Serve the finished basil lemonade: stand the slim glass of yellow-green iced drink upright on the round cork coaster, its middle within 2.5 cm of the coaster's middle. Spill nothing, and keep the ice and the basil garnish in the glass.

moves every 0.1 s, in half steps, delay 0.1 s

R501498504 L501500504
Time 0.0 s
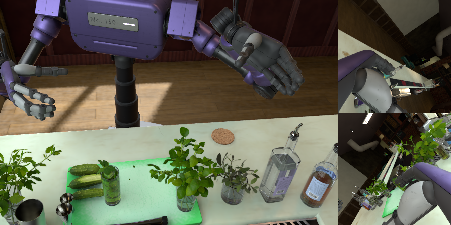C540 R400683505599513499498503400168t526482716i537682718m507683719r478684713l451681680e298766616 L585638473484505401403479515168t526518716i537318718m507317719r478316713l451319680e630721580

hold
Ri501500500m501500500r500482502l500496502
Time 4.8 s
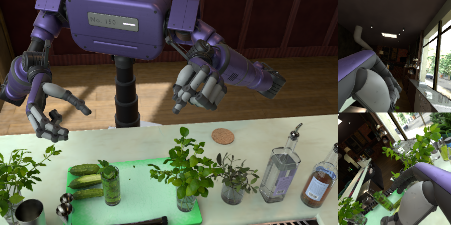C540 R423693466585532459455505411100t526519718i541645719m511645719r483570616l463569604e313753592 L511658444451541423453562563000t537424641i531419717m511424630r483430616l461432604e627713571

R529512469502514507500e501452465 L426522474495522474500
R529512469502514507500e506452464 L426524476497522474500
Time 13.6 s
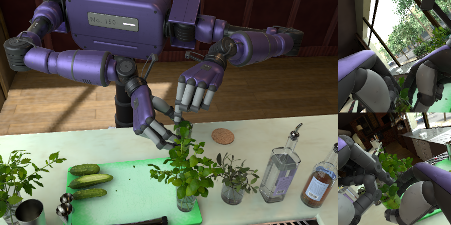C540 R522709473584549476473501404051t524545717i541620720m511623719r483575598l461573589e354675557 L518689471470578445537562569000t537423641i530416718m511424630r483430616l461432604e650677606

R575494560501480498500 L585496561507498496500e515464583
R572496557500480500500 L581498560507496498500e507468579
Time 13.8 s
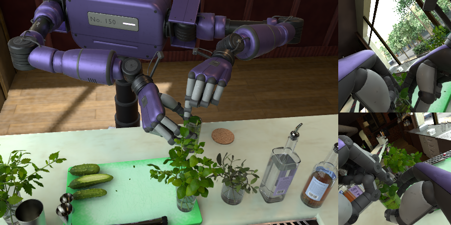C540 R531709480586549483480501402051t524544717i541620720m511623719r483575598l461573589e358674557 L527689478472579446537561570000t537423641i530416718m511424630r483430616l461432604e653669620

R570496556500482500500 L578498557505496497500e502466575
R568492556499482498500 L576496554505498497500e496464567
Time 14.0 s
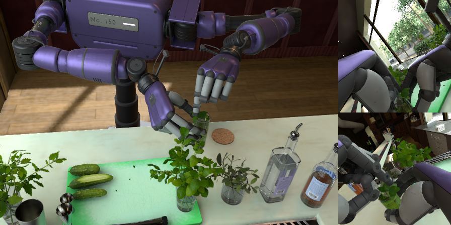C540 R539710486586549490488501401051t524545717i541620720m511623719r483575598l461573589e362674558 L536689484472580446536560571000t537423641i530416718m511424630r483430616l461432604e654663635

R562494552499484498500 L571496553507498498500
R558496547499486498500 L566498547
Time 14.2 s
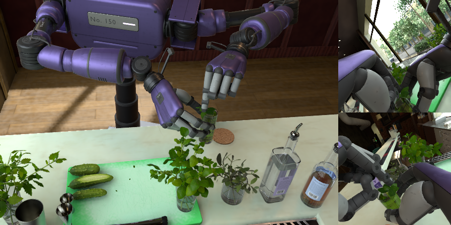C540 R547709493587549496495501400051t524545717i541620720m511623719r483575598l461573589e367673558 L544689490473580447536560572000t537423641i530416718m511424630r483430616l461432604e653658648

R552500543500488500500 L559504543505498497500
R547504540500488500500 L553506540505498497500
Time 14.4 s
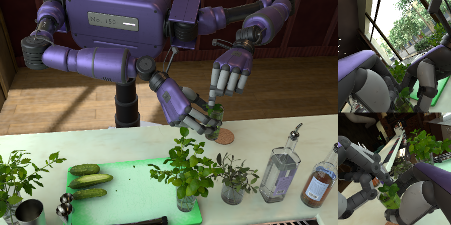C540 R553710498587549501500501400051t524545717i541620720m511623719r483575598l461573589e371673558 L550689495474581447536559572000t537423641i530416718m511424630r483430616l461432604e651653660

R540506534498490499500 L548510536507498498500e492482512
R534512528499492498500 L543514532505498497500e497496503
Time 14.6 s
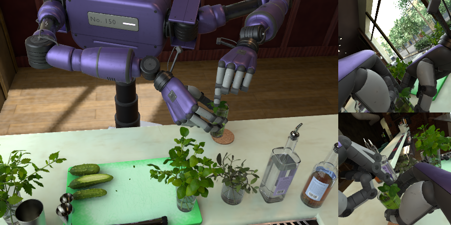C540 R559711502587549505505501400051t524545717i541620720m511623719r483575598l461573589e375673559 L556690499475581447535558573000t537423641i530416718m511424630r483430616l461432604e648648668

R527516522501494498500 L536516527505498497500
R522518518501494498500e516534500 L531518523
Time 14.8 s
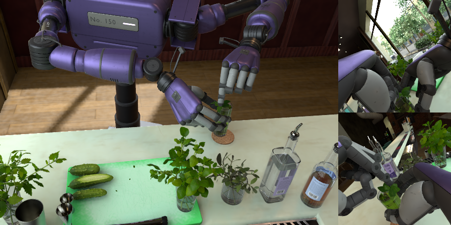C540 R562712505587549508509501400051t524545717i541620720m511623719r483575598l461573589e378674559 L560692502476582448535558574000t537423641i530416718m511424630r483430616l461432604e647647674

R516516517e510544501 L524518519
R509518511500498500500e504546501 L519516514
